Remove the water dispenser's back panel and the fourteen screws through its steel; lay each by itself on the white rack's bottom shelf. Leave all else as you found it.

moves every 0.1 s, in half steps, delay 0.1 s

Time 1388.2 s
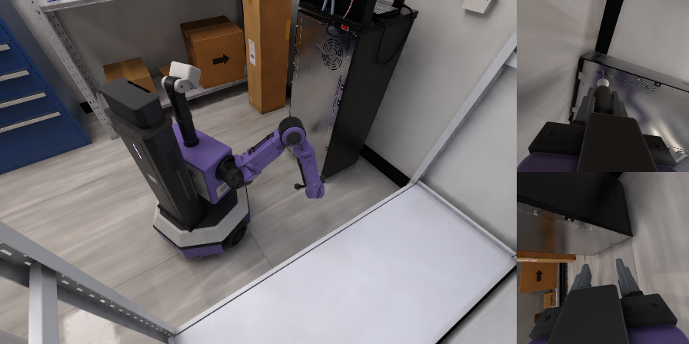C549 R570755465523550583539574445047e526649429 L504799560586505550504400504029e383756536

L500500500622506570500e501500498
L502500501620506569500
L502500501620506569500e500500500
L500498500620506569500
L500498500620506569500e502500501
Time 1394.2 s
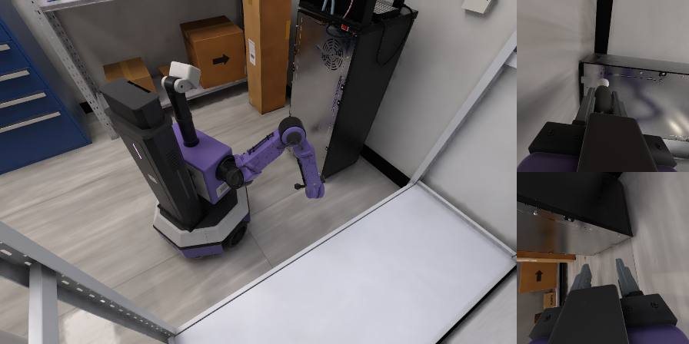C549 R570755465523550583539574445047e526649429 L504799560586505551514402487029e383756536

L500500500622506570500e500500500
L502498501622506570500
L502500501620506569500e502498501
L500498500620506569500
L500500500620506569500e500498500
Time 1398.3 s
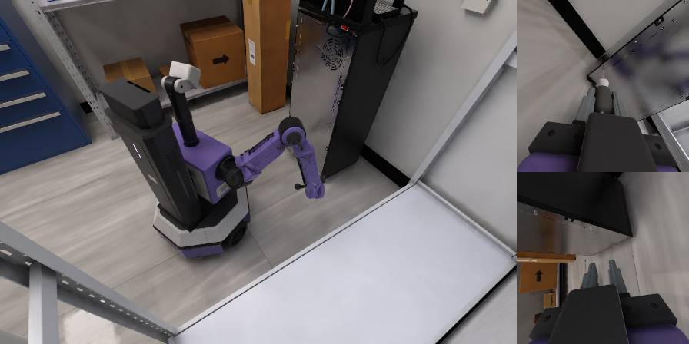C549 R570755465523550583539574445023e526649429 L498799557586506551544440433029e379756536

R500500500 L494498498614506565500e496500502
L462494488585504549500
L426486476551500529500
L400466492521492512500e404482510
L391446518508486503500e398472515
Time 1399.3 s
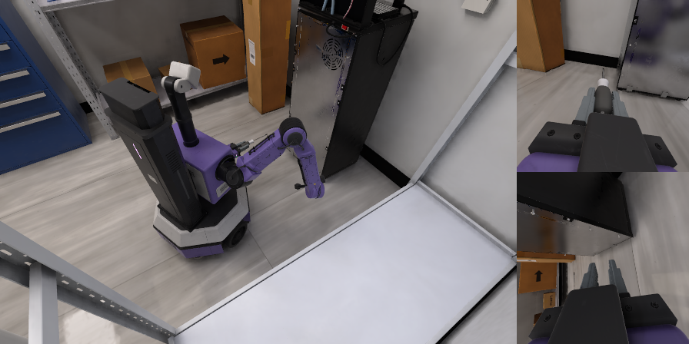C549 R571757467523550583539574445023e527650430 L470785563579504562561506421030e353748540

R535610585498504503500 L394418562502480497500
R536612587 L394418562504480495500
R536614587496504502500 L394418562502478494500
R535614589496504502500 L394418562502478494500
R531612587496504502500 L392418561501478496500
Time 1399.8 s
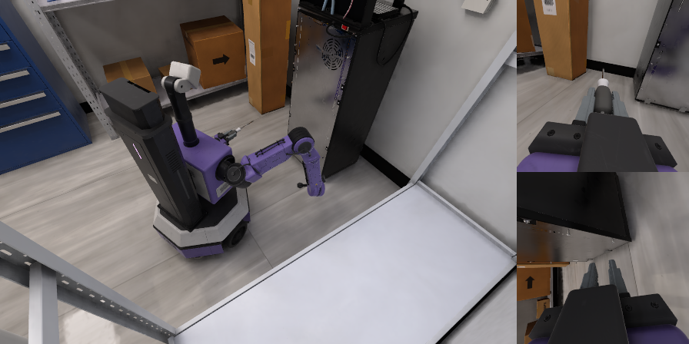C549 R578778484523552582537574443023e537668437 L449769575570502572571506430030e337732543

R527602579 L392418561502480497500
R524586566499504502500 L399420558502480497500
R514558545499504502500 L427442543
L457466526
R503512510 L482484512502496497500
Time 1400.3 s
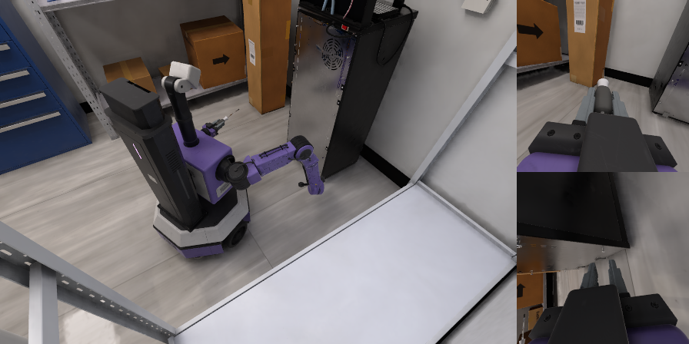C549 R582796498524553581535574442023e540687447 L430755585561501580579506439029e325713542

hold
hold
hold
R507516525 L500500500
R515530548
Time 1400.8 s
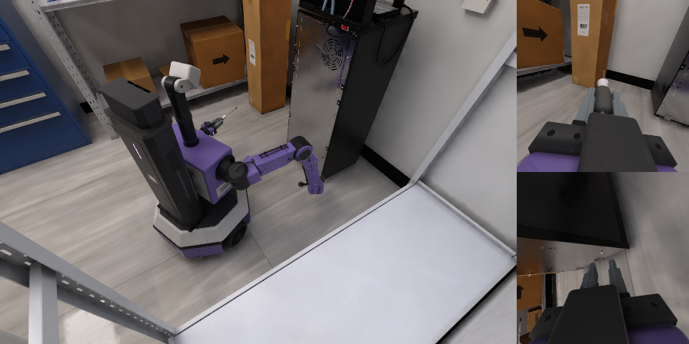C549 R583797498524553581534573441023e540689448 L429754586560500580580505440029e324711541

R518536557
R515532548
R511522533
R506514522
hold
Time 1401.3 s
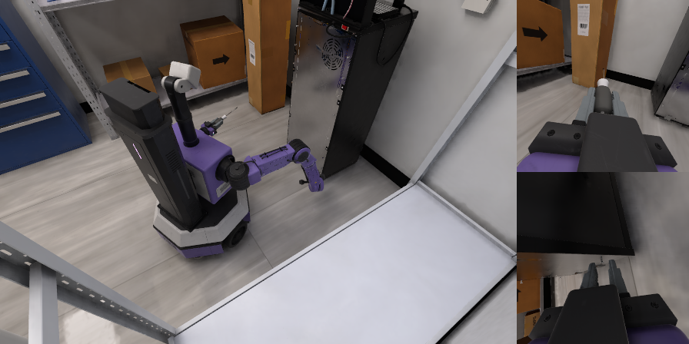C549 R586803507524553581535573441023e539697452 L429754586560500580580505440029e324711541

hold
hold
hold
R500500500500500500477
hold
hold
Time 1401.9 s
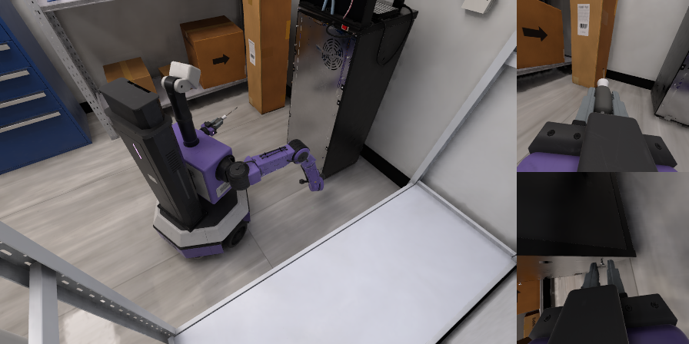C549 R586803508524554581534573441007e538698452 L429754586560500580580505440029e324711541

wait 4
R498500499
R497500498
R495500496
R495498496
hold
hold
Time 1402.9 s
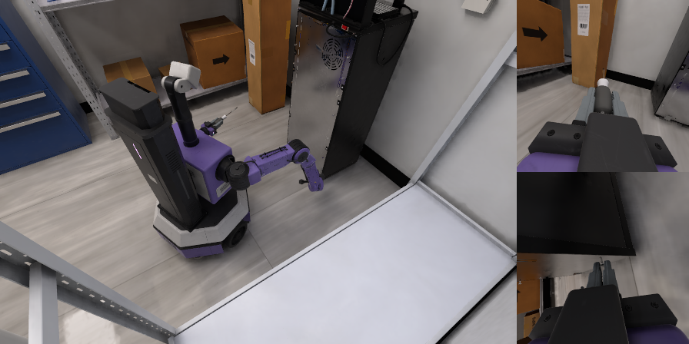C549 R585803508524554581534573441007e538698452 L429754586560500580580505440029e324711541

hold
R486500492
R474500481
R460496456496498499500
R460488432490494500500
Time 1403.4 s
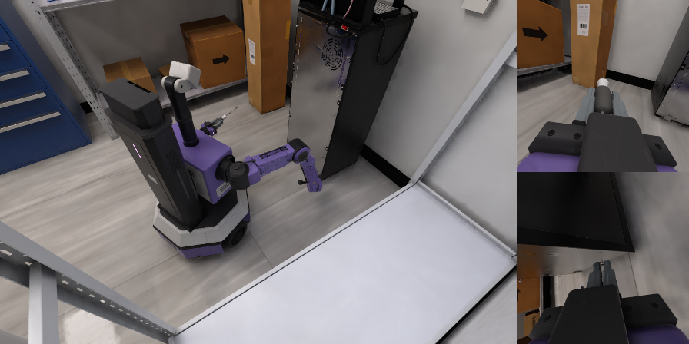C549 R583803506524554581534573441007e538696452 L429754586560500580580505440029e324711541

R483476404480488500500
R513466383470482501500
R536460368463480500500
R546458361460478501500
R550456359458478500500
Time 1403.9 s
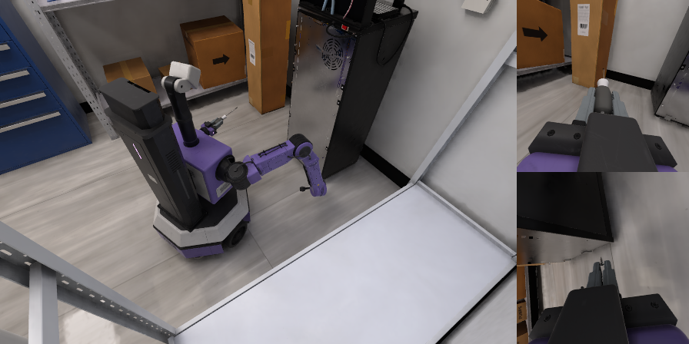C549 R582798486517566573541563434007e539686448 L429754586560500580580505440029e324711541

R553456358458478500500
R557454359458478500500
R558454357458478500500
R558454357457478501500
R558452357457478501500
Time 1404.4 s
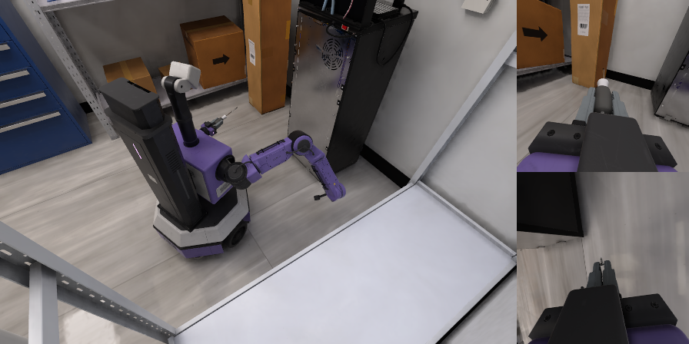C549 R593789458508584554552543426007e538678446 L429754586560500580580505440029e324711541

R560452358457480501500
R563452358458480500500e512514479
R564450359458478500500e515520472
R564450359457478498500e519524467
R564450359457478498500
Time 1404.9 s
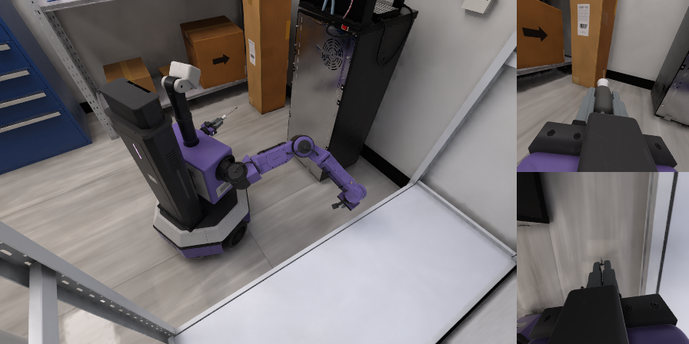C549 R605780430502595530563522425007e540680443 L429754586560500580580505440029e324711541

R565454362458478500500
R561480371461480499500
R553512388466482500500e521580454
R537546421477488498500
R522568456
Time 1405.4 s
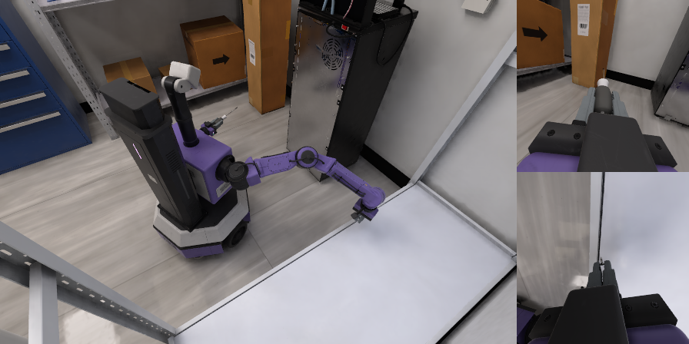C549 R617775405499600504573503431007e544690434 L429754586560500580580505440029e324711541

R510568483
R504558495
R500538500
hold
R499508502500500500500
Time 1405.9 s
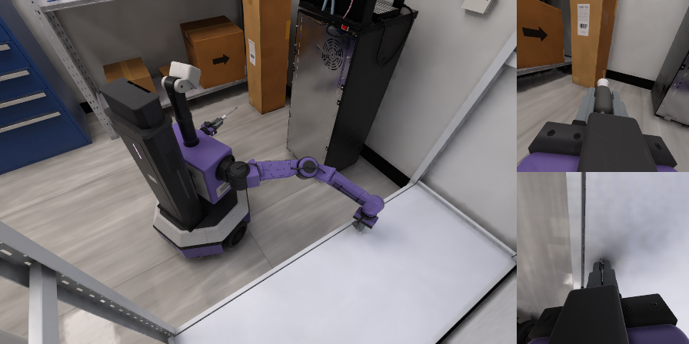C549 R619786401500600500574500433007e546701430 L429754586560500580580505440029e324711541

hold
hold
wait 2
R500500500500500500516
hold
hold
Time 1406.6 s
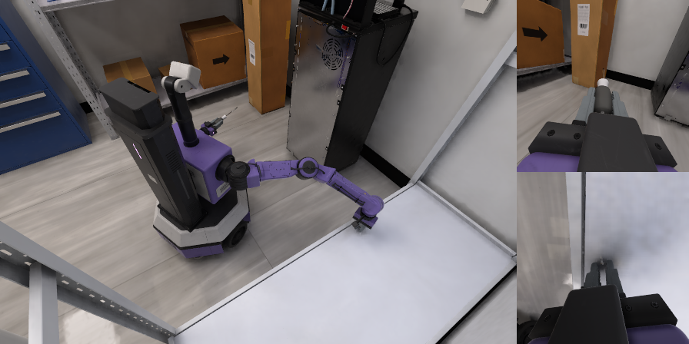C549 R619787401500600500574500433023e546702430 L429754586560500580580505440029e324711541

hold
R499474502
R498430506
R486410529504502501500
R466424564513506502500
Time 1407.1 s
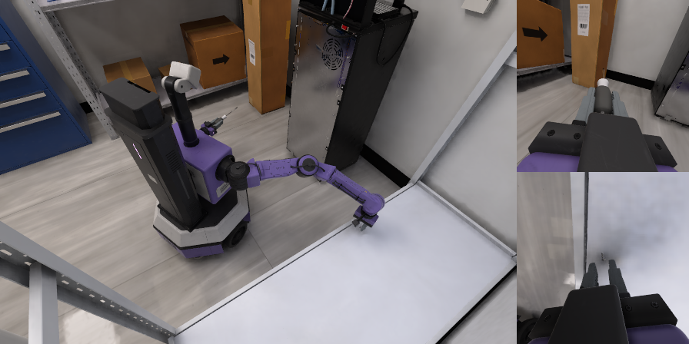C549 R619781402500600500574500433023e546699431 L429754586560500580580505440029e324711541

R448460600519510504500e473426572
R435492621524514505500
R429510633526514504500
R428520638528514505500
R427524639528514505500
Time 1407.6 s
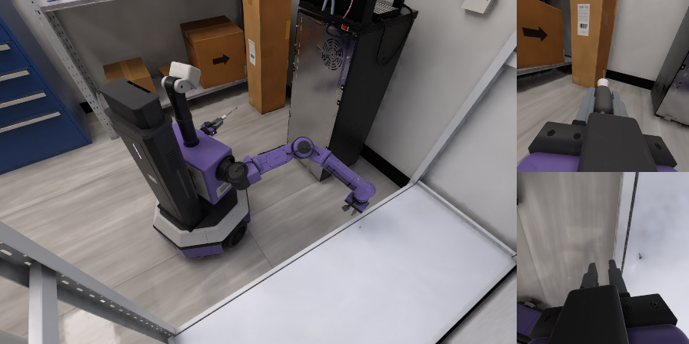C549 R608775422499599514569511428023e541685444 L429754586560500580580505440029e324711541

R427524639528514505500e463464555
R427524639528514505500
R427524639528514505500
R427524639528514505500
R428522638528514505500
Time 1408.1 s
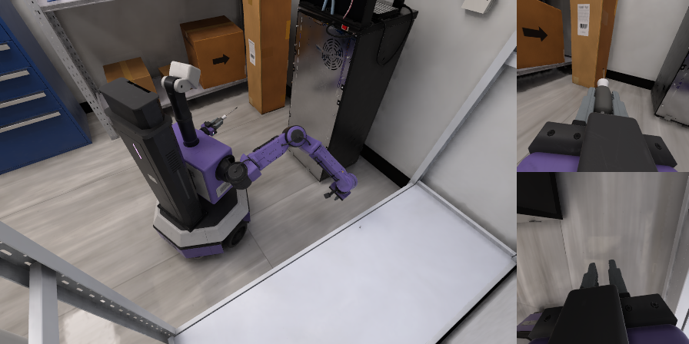C549 R595779447499595531562525426023e533679456 L429754586560500580580505440029e324711541

R431520637528514505500
R431522637528514505500e467486533
R432522639528514505500e469488529
R432520639528514505500
R435520638526514504500
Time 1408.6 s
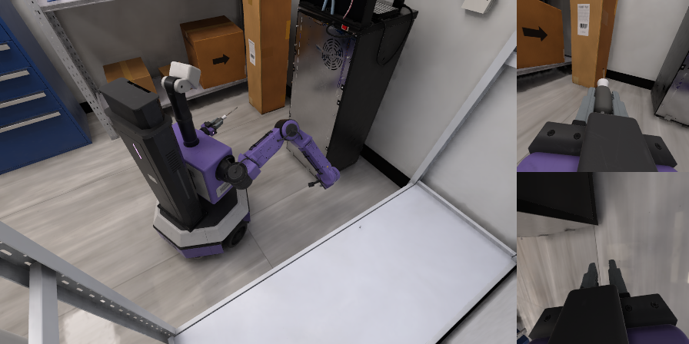C549 R580784477500587550553543426023e526676464 L429754586560500580580505440029e324711541

R435520638526514504500
R435520638528514503500
R437520639529514504500
R438520638529514504500
R440518639528514503500
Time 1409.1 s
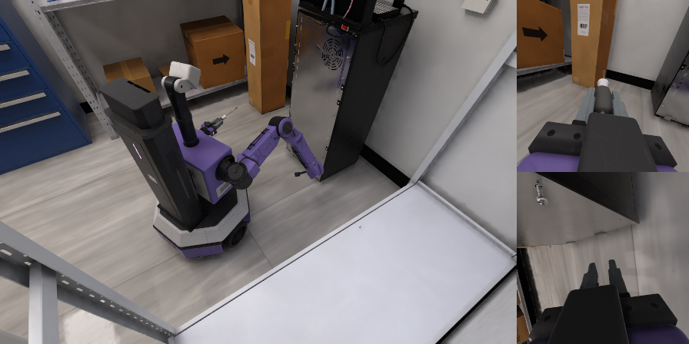C549 R567789505503576565544557431023e520677470 L429754586560500580580505440029e324711541

R440518639528514503500
R441518640526514504500
R441518640529514504500
R442520638528516505500
R441518640529516504500
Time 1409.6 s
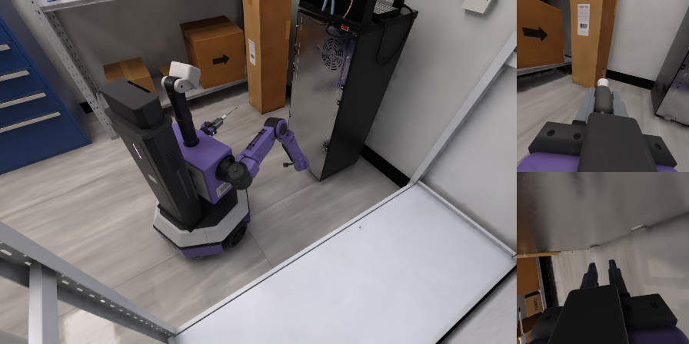C549 R555792532508563578536571439023e514683477 L429754586560500580580505440029e324711541

R444518640528514503500
R444518640528514503500
R442518638528514503500
R447516629526514504500e482578512
R451514615523512502500
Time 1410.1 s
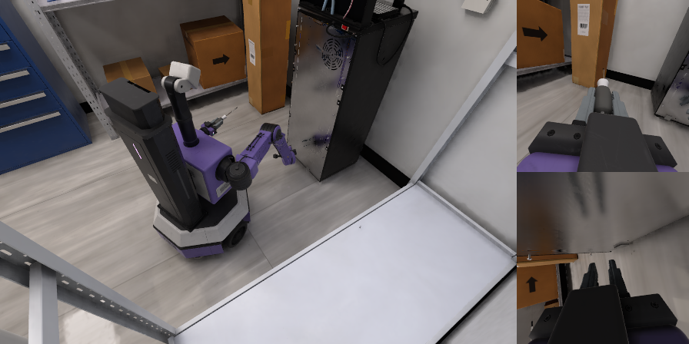C549 R544796560514547587529582450023e508695482 L429754586560500580580505440029e324711541

R466508584519510501500
R480504552
hold
hold
R499500502500500500500
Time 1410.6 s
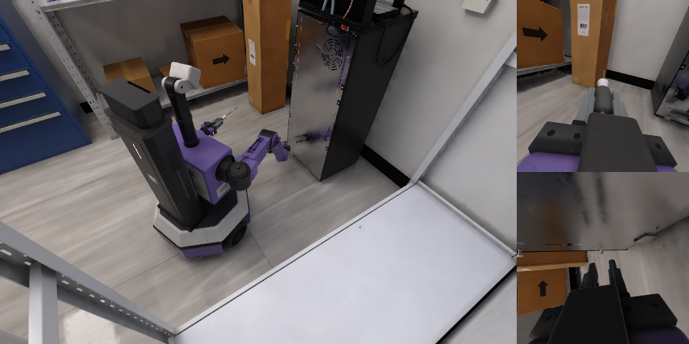C549 R538798573519539590525587457023e506706483 L429754586560500580580505440029e324711541

R500500500
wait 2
R507510527
R514520552
R514526562
R514522552
